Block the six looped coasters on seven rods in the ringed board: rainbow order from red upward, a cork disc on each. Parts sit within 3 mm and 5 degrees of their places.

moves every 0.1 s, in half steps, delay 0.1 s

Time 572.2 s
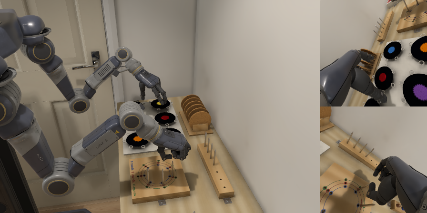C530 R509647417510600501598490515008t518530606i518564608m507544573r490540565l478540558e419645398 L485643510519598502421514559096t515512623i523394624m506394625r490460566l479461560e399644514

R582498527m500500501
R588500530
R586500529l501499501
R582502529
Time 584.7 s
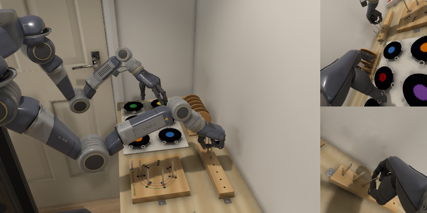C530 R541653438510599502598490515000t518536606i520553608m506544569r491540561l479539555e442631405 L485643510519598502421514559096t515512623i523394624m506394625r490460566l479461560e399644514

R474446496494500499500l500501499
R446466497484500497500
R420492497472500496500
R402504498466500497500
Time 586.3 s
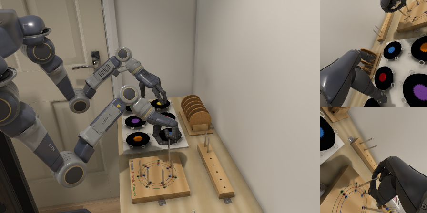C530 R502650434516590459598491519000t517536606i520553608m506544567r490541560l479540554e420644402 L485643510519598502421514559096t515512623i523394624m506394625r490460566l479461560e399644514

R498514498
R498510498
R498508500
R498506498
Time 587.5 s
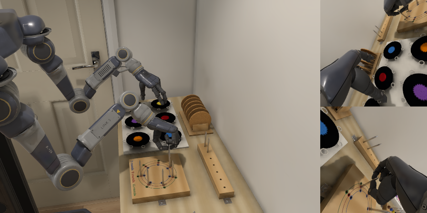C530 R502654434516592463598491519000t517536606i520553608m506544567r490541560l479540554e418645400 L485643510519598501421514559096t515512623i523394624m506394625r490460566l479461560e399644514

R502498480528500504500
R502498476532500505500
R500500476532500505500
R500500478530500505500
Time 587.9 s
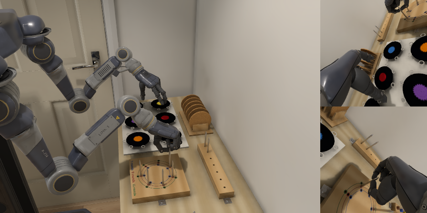C530 R503654430512598484598490517000t517536606i520553608m506544567r490541560l479540554e415647397 L485643510519598501421514559096t515512623i523394624m506394625r490460566l479461560e399644514

R500498480528500504500
R499500486522500502500
R499506492514500501500
R498510496
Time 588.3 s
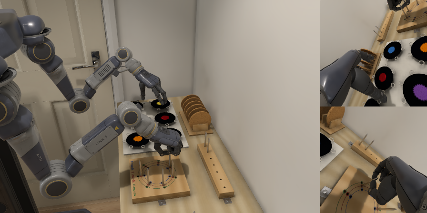C530 R503655428510600501598490515000t517536606i520553608m506544567r490541560l479540554e412648395 L485643510519598502421514559096t515512623i523394624m506394625r490460566l479461560e399644514

R498516498
hold
hold
R498500500
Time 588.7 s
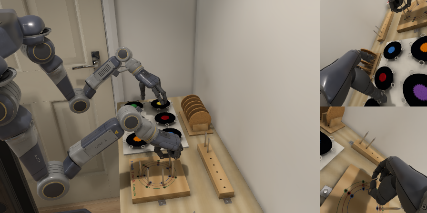C530 R503657428510600501598490515000t517536606i520553608m506544567r490541560l479540554e411648395 L485643510519598502421514559096t515512623i523394624m506394625r490460566l479461560e399644514

hold
Rt501502499i500498499l500500499
Rt500501500i500499500l500500499
Rt500499500i500501500l500500501
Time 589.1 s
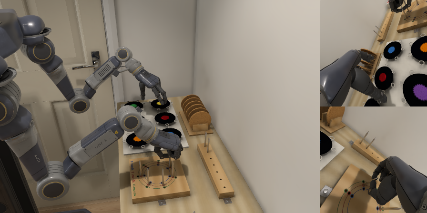C530 R503658428510600501598490515000t518536606i519553608m506544567r490541559l478540554e410648395 L485643510519598502421514559096t515512623i523394624m506394625r490460566l479461560e399644514

Rt500498500i500502500l500500501
Rt500496500i500504499
R500500498t500495500i500504499
R500498498t500495501i499508500m500500503r500500502l501499502
R498482500t500499500m500500505r500499505l501499503
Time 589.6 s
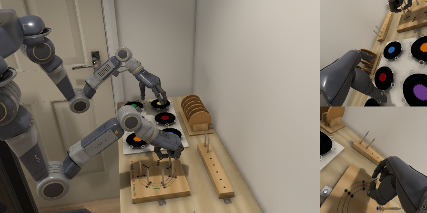C530 R503658428510600501598490515005t517531606i519558607m506544567r490541560l478540555e411648395 L485643510519598502421514559096t515512623i523394624m506394625r490460566l479461560e399644514

R498462500m500500506l501499504
R504450502t500501500i499502500
R513446507m500500502r500500502
R538464519m500500501l500500501
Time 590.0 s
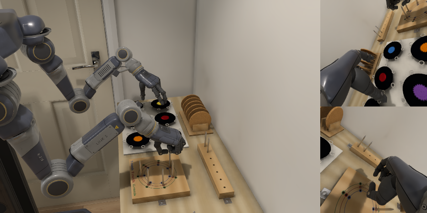C530 R504649428510599501598490515008t518531606i518564608m506544573r490540565l479539559e417646397 L485643510519598502421514559096t515512623i523394624m506394625r490460566l479461560e399644514

R564486532
R579498541
R585500543
R585500541
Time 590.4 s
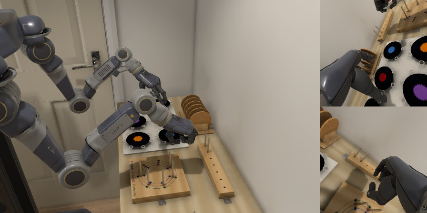C530 R518646436509600501598491515008t518531606i518564608m506544574r490540566l478539559e431639402 L485643510519598502421514559096t515512623i523394624m506394625r490460566l479461560e399644514

R579502539
R567506534
R554512527
R538516519
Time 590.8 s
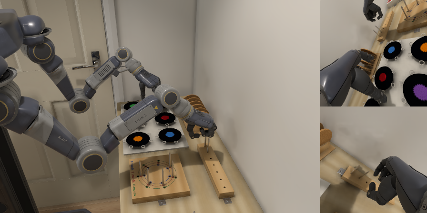C530 R535647444509600501598491515008t518531606i518564608m506544574r490540566l478539559e442630407 L485643510519598502421514559096t515512623i523394624m506394625r490460566l479461560e399644514

R525518512
R512510505
R502502500
hold
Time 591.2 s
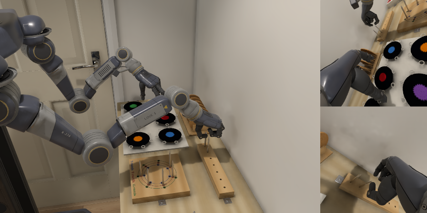C530 R540650447510600501598490515008t518531606i518564608m506544574r490540566l478539559e443628408 L485643510519598502421514559096t515512623i523394624m506394625r490460566l479461560e399644514

hold
R498514498
R498528498
R498530498502500500500
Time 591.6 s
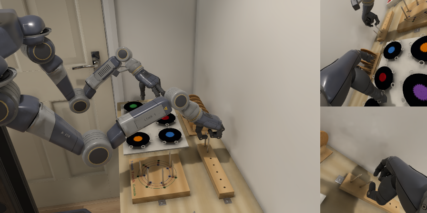C530 R540654447510600501598490515008t518531606i518564608m506544574r490540566l478539559e443629408 L485643510519598501421514559096t515512623i523394624m506394625r490460566l479461560e399644514

R498524498t500504500i500496500
R500514498t500505500i500495500
R498506498i501495500
Ri501495500
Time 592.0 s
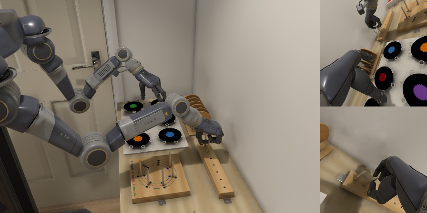C530 R540658447510600502598490515001t518535606i518560608m506544574r490540566l478539559e442630408 L485643510519598502421514559096t515512623i523394624m506394625r490460566l479461560e399644514

Ri501495500
Rt500501500i500495500
Rt500502500i500495500
Rt500501500i500498500
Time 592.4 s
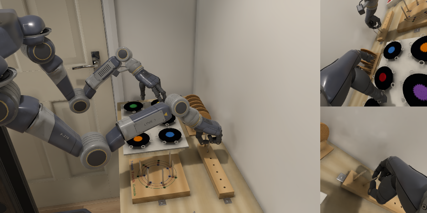C530 R540658447510600502598490515000t517536607i519554609m506544574r490540566l478539559e442630408 L485643510519598502421514559096t515512623i523394624m506394625r490460566l479461560e399644514

Rt500501498i500498498
Ri501498498m500500497r500500497l501500497
Rt501503498i501496498
R498496500m500500497r500500497
R498478500i500497499m500500497r500500497l501500498
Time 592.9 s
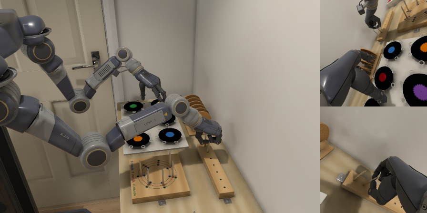C530 R540658447510600502598490515000t518536606i519553607m506544571r490540563l479539557e442630408 L485643510519598501421514559096t515512623i523394624m506394625r490460566l479461560e399644514

R496458498t500503499m500500497l500501498
R488446497m500500497r500501498
R476444496498500500500r500501498l500501498
R450464494488500499500
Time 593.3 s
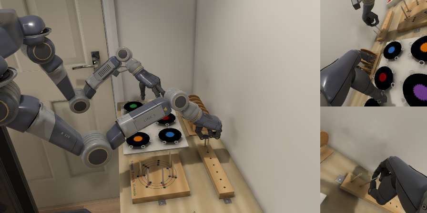C530 R539649446510599502598490515000t518536606i519553608m507544568r490541560l479540555e443629408 L485643510519598501421514559096t515512623i523394624m506394625r490460566l479461560e399644514

R424490493476500498500
R406502492472500498500
R396506491472500496500
R395508489472500496500
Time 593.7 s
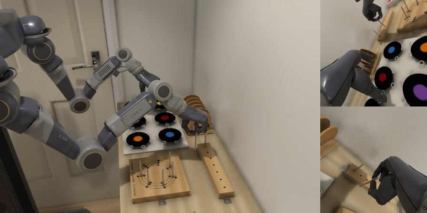C530 R522646444512598485598490516000t517536606i519553608m507544567r490541559l478540553e433637407 L485643510519598501421514559096t515512623i523394624m506394625r490460566l479461560e399644514

R395508489472502498500
R399508489472502498500
R406508492474500498500
R428506494480500498500
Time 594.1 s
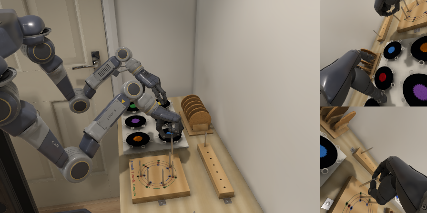C530 R500647441516593466598490518000t517536606i519553608m507544567r490541559l478540553e421643404 L485643510519598501421514559096t515512623i523394624m506394625r490460566l479461560e399644514

R452504494488500499500
R476504496494500501500
hold
R498500498
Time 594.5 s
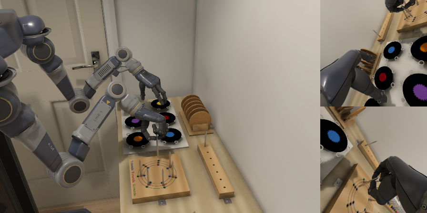C530 R491648441516590459598491519000t517536606i519553608m507544567r490541559l478540553e418645403 L485643510519598501421514559096t515512623i523394624m506394625r490460566l479461560e399644514

hold
R498500498
R498508498
R498516498
